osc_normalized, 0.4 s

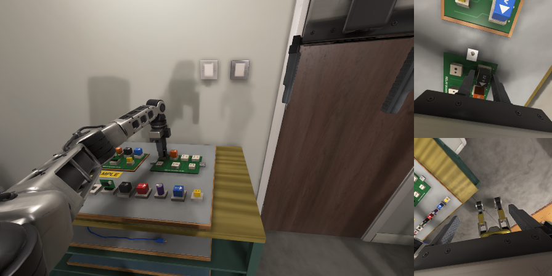R 403 15 368, 0 0 -100, 0 -100 0, 110. L 492 549 65, 0 0 -100, 88 48 0, 37. Base. Camera 117 51 404, 76 50 -42, 55 -83 0

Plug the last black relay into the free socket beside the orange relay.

[0.000, 0.000, 0.000, 0.000, 0.000, 0.000, -1.00, -0.296, -0.079, 0.273, 0.000, 0.000, 0.000, 0.33, 0.000, 0.000, 0.000]
